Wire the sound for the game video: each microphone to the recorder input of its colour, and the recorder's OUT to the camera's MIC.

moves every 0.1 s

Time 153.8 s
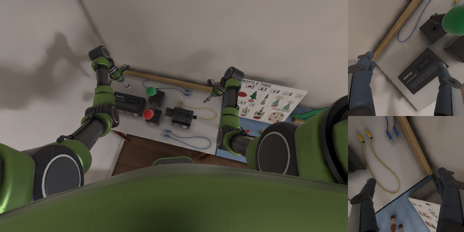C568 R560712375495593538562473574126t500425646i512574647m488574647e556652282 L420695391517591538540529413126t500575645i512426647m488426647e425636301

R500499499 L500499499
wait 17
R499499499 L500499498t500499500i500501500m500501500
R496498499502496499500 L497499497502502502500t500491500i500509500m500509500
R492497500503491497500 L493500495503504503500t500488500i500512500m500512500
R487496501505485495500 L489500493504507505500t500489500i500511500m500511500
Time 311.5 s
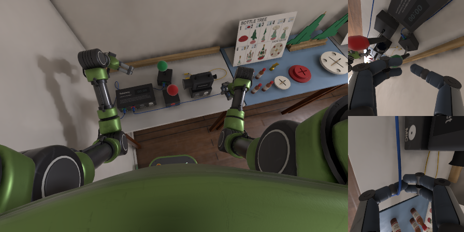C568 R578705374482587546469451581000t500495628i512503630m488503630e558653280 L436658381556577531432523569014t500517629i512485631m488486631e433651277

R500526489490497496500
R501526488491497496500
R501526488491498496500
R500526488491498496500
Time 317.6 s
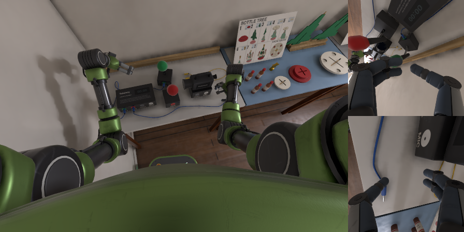C568 R574712374487595529461469587073t500454645i512544646m488544646e557650288 L436658381556577531432523569014t500517629i512485631m488486631e433651277

R526485525505503493500t500512485i500488486m500488486
R534480533504503493500t500511490i500490492m500490492
R540476538501502497500t500511496i500490497m500490497
R541474537498499502500t500510499i500494499m500494499
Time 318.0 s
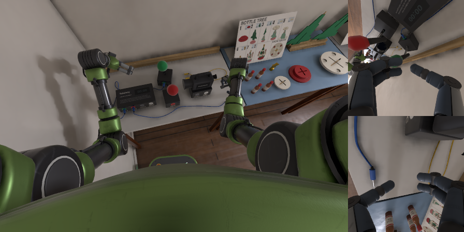C568 R583707382495594533461467586042t500469630i512529631m488529631e560646297 L437658381556577531432523569014t500517629i512485631m488486631e433651277

R536476530497498505500t500505500i500495500m500495500
R528480522496497507500t500501500i500499500m500499500
R517487512t500506497i500495498m500495498
R508492505t500503500i500497500m500497500
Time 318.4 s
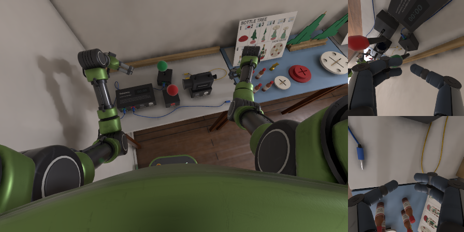C568 R594700392488595529461469587028t500477629i512523630m488523630e567637309 L436658381556577531432523569014t500517629i512485631m488486631e433651276

Rt500507497i500495498m500495498
Rt500499501i500499501m500499501
hold
Rt500497502
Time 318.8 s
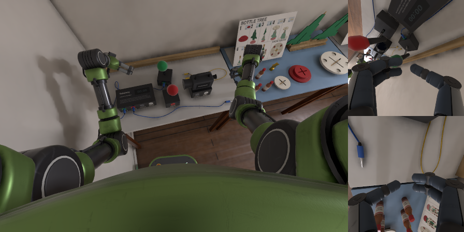C568 R595699393487595529461469587023t500480629i512520630m488520631e568636310 L436658381556577531432523569014t500517629i512485631m488486631e433651276

R500497499 L500497499
R500491499e500491502 L500491499e500492502
R500482499e500482502 L500483499e500483502
R499473499e500475502 L499474499e500475502
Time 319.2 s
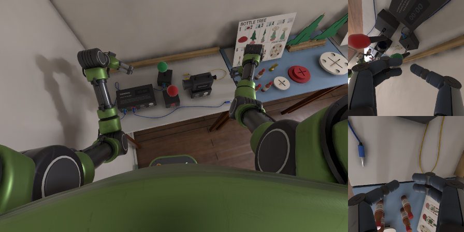C568 R595699393487595529461469587024t500479629i512520631m488520631e568637310 L437657381556577530432523569014t500517629i512485631m488486631e433652276

R499468499e500472502 L499468498e499472503
R499467499e500471502 L499467498e499471503
R500469499e500471502 L500469499e500471503
R500471499e500471502 L500471499e500472502
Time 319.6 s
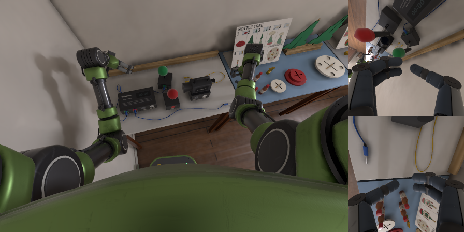C568 R595698393487595529461469587024t500479629i512520631m488520631e568636310 L436656381556577531431523569014t500517629i512485631m488486631e433650277

R500472499e500471502 L500473499e500472501
R500473499e500471502 L500474499e500472501
R499477499e500471502 L499478499e500473499
R499485499e500477502 L499485499e500480499
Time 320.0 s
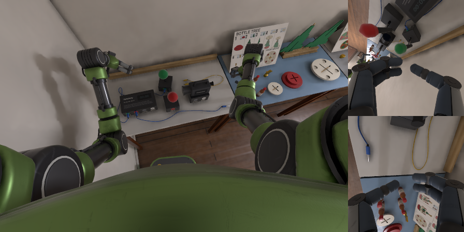C568 R595698393487595529461469587024t500479629i512520631m488520631e568637310 L437657381556577531432523569014t500517629i512485631m488486631e433652277

hold
hold
hold
R500498499
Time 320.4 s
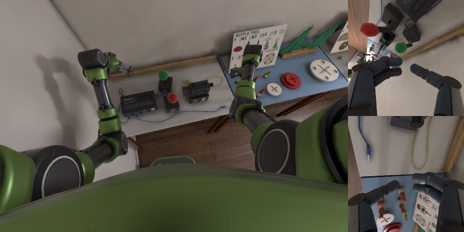C568 R595700393487595529461469587024t500479629i512520631m488520631e568636310 L436658381556577530432523569014t500517629i512485631m488486631e433651276

hold
hold
L500499498 B502501498
B510502490
B523505478
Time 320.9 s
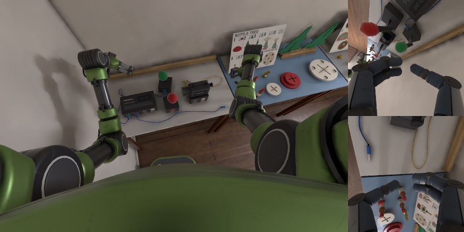C568 R595699394487595529461468587024t500479629i512520631m488520631e568636311 L436657382556577531431523569014t500517629i512485631m488486631e433651278

B534507468
B538508463
B537508464
B530506471
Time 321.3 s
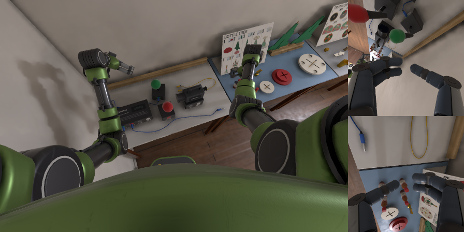C568 R595700393487595528461469587024t500479629i512520631m488520631e569635311 L437658382556577530432523569014t500517629i512485631m488486631e433651279

B517504483
hold
hold
hold
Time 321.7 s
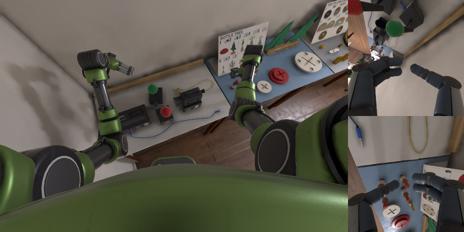C568 R595699392487595529461469587024t500479629i512520631m488520631e568637308 L437657380556577531432523569014t500517629i512485631m488486631e433651275

hold
hold
hold
hold
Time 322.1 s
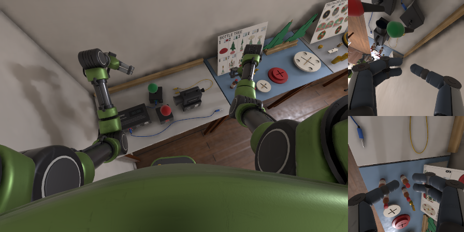C568 R595700393487595528461469587024t500479629i512520631m488520631e568635310 L437658381556577530432523569014t500517629i512485631m488486631e433651277

hold
hold
hold
hold
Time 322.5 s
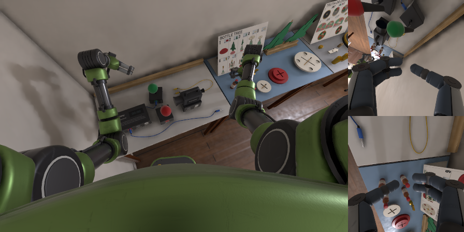C568 R595699393487595529461469587024t500479629i512520631m488520631e568636310 L437657381556577531432523569014t500517629i512485631m488486631e433651277

hold
hold
R496508493500501498500i500501500m500501500
R492517484501503496500
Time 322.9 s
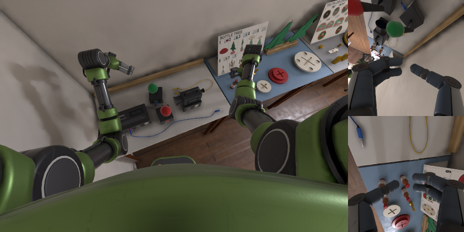C568 R595700393488595529461469587024t500479629i512520631m488520631e568636309 L437658381556577530432523569014t500517629i512485631m488486631e433651276

R486530472501505494500
R482540464501506493500
R479546459500506493500
R478548456498506495500
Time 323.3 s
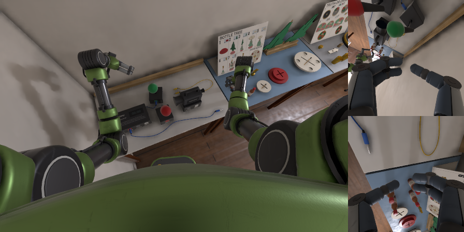C568 R591710385495595530464471588025t500479629i512521631m488521631e562644299 L437658381556577531432523569014t500517629i512485631m488486631e433651276

R477548454495505497500
R477548453493503499500
R477545453490502501500
R479542455489502503500
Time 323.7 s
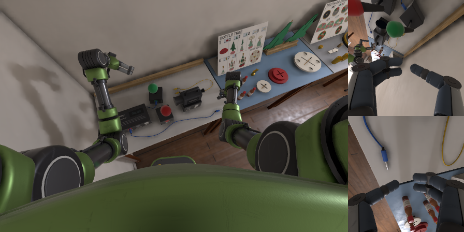C568 R583727368500597523468478592025t500479629i512521631m488521631e558650289 L437658381556577530432523569014t500517629i512485631m488486631e433651277

R482534462490501504500
R486526470492501503500
R491516481495500502500
R495507490497500501500
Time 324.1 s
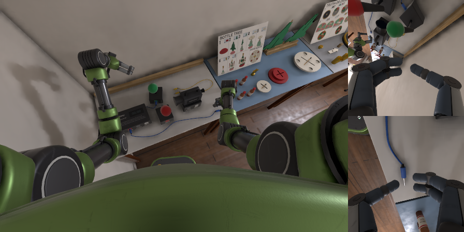C568 R578737358497599513469486594025t500479629i512521631m488521631e557651287 L437658381556577531432523569014t500517629i512485631m488486631e433651277

hold
R500499498
hold
hold
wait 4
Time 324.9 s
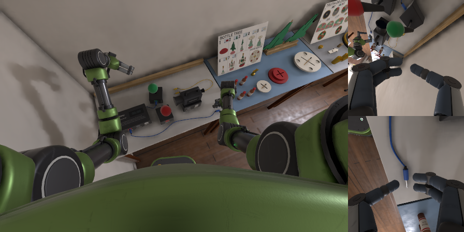C568 R577738357496599512469487594025t500479629i512521631m488521631e557651287 L437658381556577531432523569014t500517629i512485631m488486631e433651277

R499506501498501500500
R499514502496501499500
R498519503495501498500
R498521503495501498500
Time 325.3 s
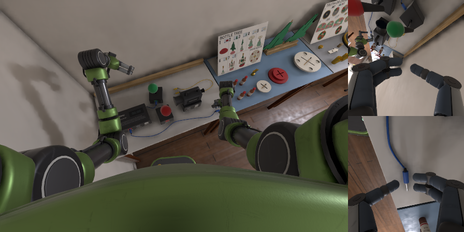C568 R577742358497600508470491595025t500479629i512521631m488521631e558648292 L437658381556577531432523569014t500517629i512485631m488486631e433651277

R498519502
R499516500
R499513498499500500500
R499510498
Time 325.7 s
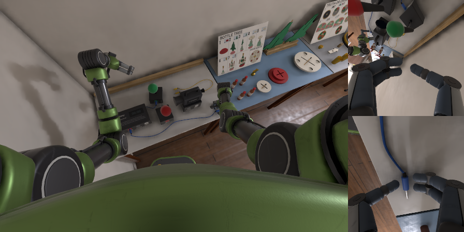C568 R577748358498600506471494595025t500479629i512521631m488521631e559645299 L437658381556577531432523569014t500517629i512485631m488486631e433651276

R499508498
R500506499
hold
Rt500503501i500496500m500496500
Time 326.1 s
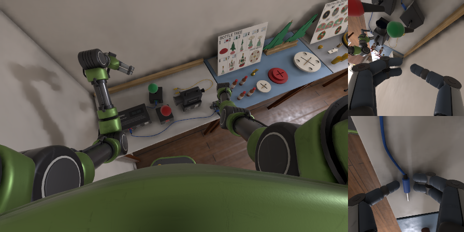C568 R577749358498600505471495595023t500480628i512521631m488521631e559643303 L437658381556577531432523569014t500517629i512485631m488486631e433651277

Ri500495500m500495500
Rt500503502i500495500m500495500
Rt500502502i500495500m500495500
Rt500502502i500495500m500495500
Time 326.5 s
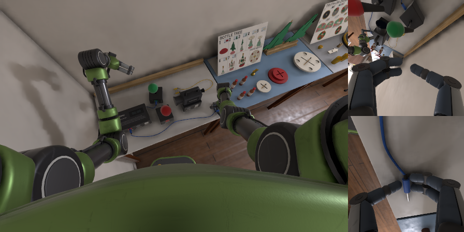C568 R577749358498600505471495595013t500484627i512515631m488515631e559643303 L437658382556577531432523569014t500517629i512485631m488486631e433651277

Rt500502502i500495500m500495500
Rt500500502i500495500m500495500
Rt500499501i500499499m500499499
Rt500502500i500498498m500498498
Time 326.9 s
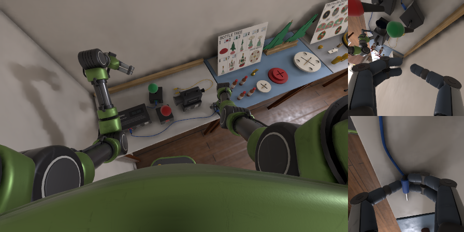C568 R577749358498600505471495595011t500484627i512512631m488512631e559643303 L437658382556577531432523569014t500517629i512485631m488486631e433651277

Rt500504498i500496497m500496497
Rt500505498
R499498500
R499494500
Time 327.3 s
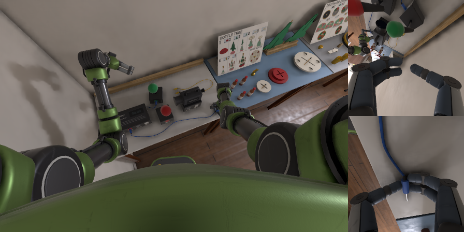C568 R577750358498600505471494595009t500485626i512512630m488512630e559643303 L437658381556577531432523569014t500517629i512485631m488486631e433651277

R500490499t500504499
R500486499
R500485498
R500484498
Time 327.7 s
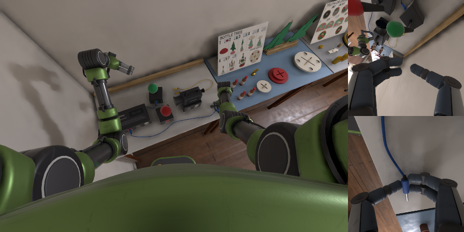C568 R577746358498600506470494595009t500485627i512512630m488512630e558645298 L437658381556577531432523569014t500517629i512485631m488486631e433651276

R500487498
R500490499
hold
R500496499
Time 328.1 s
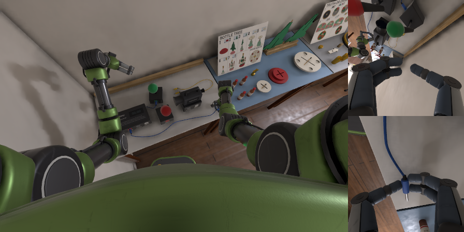C568 R577743358498600506471494595009t500485627i512512630m488512630e558646296 L437658381556577530432523569014t500517629i512485631m488486631e433651277

hold
hold
hold
hold
R492500496501496502500t500508496i500493497m500493497 L502505496500501501500t500508500i500491500m500491500
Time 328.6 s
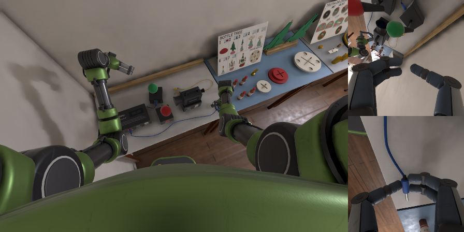C568 R577742358498600506470494595009t500485627i512512630m488512630e558647295 L437658381556577531432523569015t500517629i512485631m488485631e433651277

R483500492501492504500t500511494i500491496m500491496 L505512493500503502500t500514500i500486500m500485500
R472501487502487507500 L508520488499504503500t500512500m500487500
R464500483502483509500t500511494i500491495m500491495 L510525485499506504500
R459500480503480510500i500490495 L511528484499506504500
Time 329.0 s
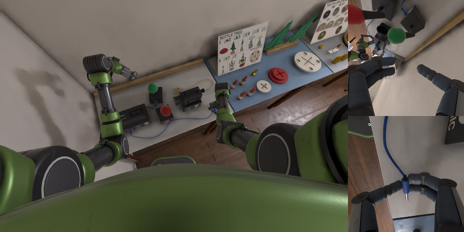C568 R567743354490599506457490590008t500487627i512511630m488511630e555650289 L439664378555579527434521572041t500530629i512472631m488471631e434652273

R457499479504479511500 L512530483499507505500
R457499479504479511500 L512531483499507504500
R458499479505479511500 L512531483498507504500
R458499478505479511500 L512530483498507503500
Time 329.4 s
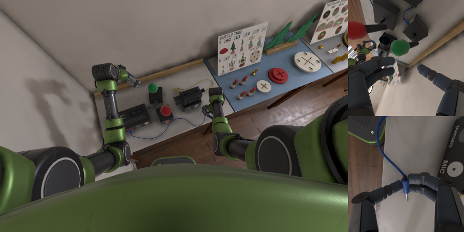C568 R553743348476597507439479577008t500487627i512511630m488511630e551654278 L443675373553582521439519577042t500530629i512471631m488471631e436654267

R459499478505479511500 L512530483498507503500
R459498478506479511500 L512529483498508502500
R459498478506479511500 L512529483497508501500
R460498478506479511500 L512529484497508500500
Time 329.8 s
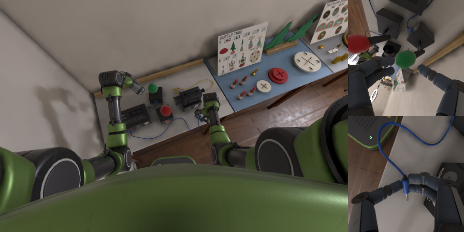C568 R541742342465593506427469561008t500487627i512511630m488511630e549656267 L446683368553584515445520581042t500530629i512471631m488471631e437655262

R460498478506479511500 L513529484496508500500
R461498477506479511500 L513529484496508499500
R461498477507479510500 L513528484495508498500
R461498478507479510500 L513528484494508497500
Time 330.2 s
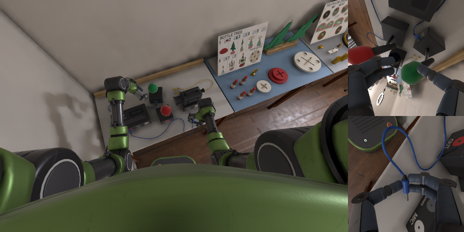C568 R528742335453588502419456540008t500487627i512511630m488511630e549657259 L451693363554584506453524585042t500530629i512471631m488471631e438656260

R461497478507479511500 L514529483494508497500
R462497478507479511500 L514529483494508496500
R462497478507479511500 L515529483493509495500
R463497477508479511500 L515528483492509494500
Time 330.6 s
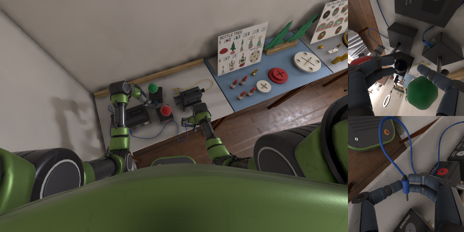C568 R515741328443582496418445516008t500487627i512511630m488511630e550657253 L455703358558581495462532587042t500530629i512471631m488471631e438656259

R462497478508480511500 L516528484492509494500
R462498478508480511500 L518528484492510494500
R461498479508480511500 L519527485491511494500
R462500480508480511500 L520527485491511494500
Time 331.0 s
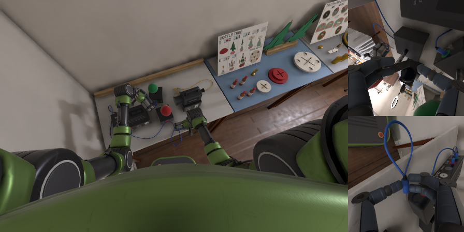C568 R502740321435576489425435493008t500487627i512511630m488511630e552657249 L461712352562576481474543587042t500530629i512471631m488471631e438655262

R464501483507482510500 L521527486491510495500
R469501490506486508500 L521525486493508496500
R476500499504490506500 L520522488496506498500
R485500504 L518519489498504499500
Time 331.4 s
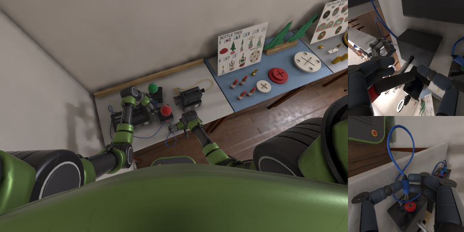C568 R491741317431570482434429475008t500487627i512511630m488511630e552657249 L469721347563570467486552584042t500530629i512471631m488471631e439654266

R491500505 L515516490
R495500506 L514514491
R497500505 L512513492
L509509494
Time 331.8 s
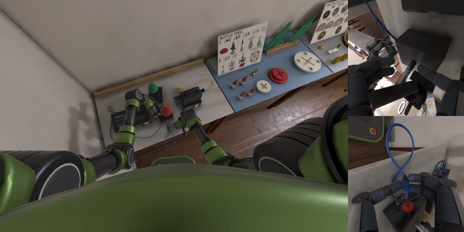C568 R489741319430569482436428473008t500487627i512511630m488511630e551657252 L473726345563570466487552584042t500530629i512471631m488471631e440655265

R499499502
R500499501 L502502498
R500499500
hold
hold
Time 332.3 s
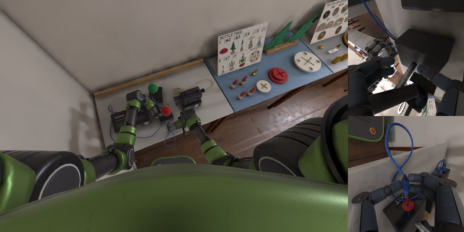C568 R489741319430569482435428474008t500487627i512511630m488511630e550657252 L474727344563570466487552584042t500530629i512471631m488471631e440655265

R499499501 L502500501
R499499503501499501500 L504501502
R498500505 L505503502
R498500506 L504505501
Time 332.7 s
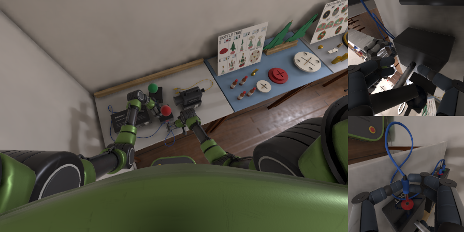C568 R488741320430569482436428473008t500487627i512511630m488511630e550657253 L475727345563570466487552584042t500530629i512471631m488471631e440654266

R497500508 L503506500
R496499509 L502507499
R496499509 L502507498
R497499507 L502507497
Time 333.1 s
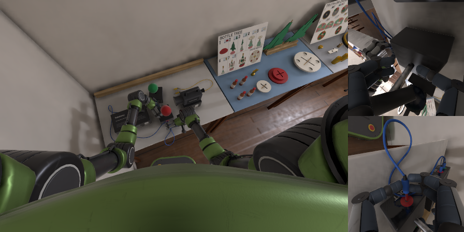C568 R487741324430569482436428472008t500487627i512511630m488511630e549657256 L476729346563570467487551585039t500527628i512471631m488471631e441654267

R498500505 Lt500503502
R499500503 L502506496t500504503
R500500502501500500500 Lt500506504
R500499500 Lt500507504
